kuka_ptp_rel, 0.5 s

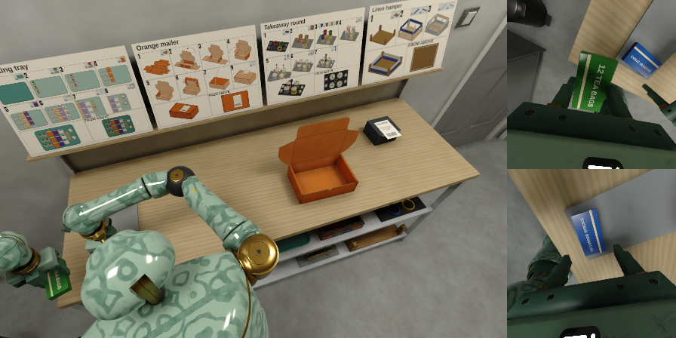R joints 114 -8 -97 77 132 -102 49, 473 113 107, 0 -1 -100, 92 -39 1, 79. L joints 133 63 -108 124 140 -109 94, 434 273 162, -1 0 -100, 0 -100 0, 56. Torso joints 199. Base. Camera -101 -95 1007, 52 -33 -79, -55 -84 -1

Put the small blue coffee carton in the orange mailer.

R: PTP_REL {A1 -0.33, A2 -1.44, A3 0.18, A4 -2.21, A5 0.43, A6 -0.77, A7 -1.59}
L: PTP_REL {A1 -0.04, A2 -0.01, A3 0.00, A4 -0.06, A5 -0.02, A6 0.01, A7 -0.05}
L: GRIP(46.3)
